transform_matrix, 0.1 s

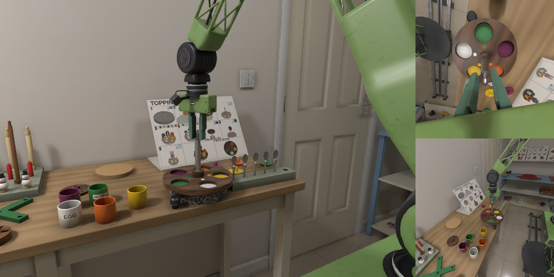R 648 170 174, 0 0 -100, 87 49 0, 25. Base. Camera -107 529 376, 86 -45 -23, -46 -89 0
matrix: -0.486 0.874 0.000 0.648 0.874 0.486 0.001 0.170 0.001 0.001 -1.000 0.174; gripper: 0.025
base: 0.000 0.000 0.000

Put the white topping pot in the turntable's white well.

matrix: -0.485 0.875 -0.002 0.648 0.875 0.485 0.002 0.170 0.003 -0.001 -1.000 0.205
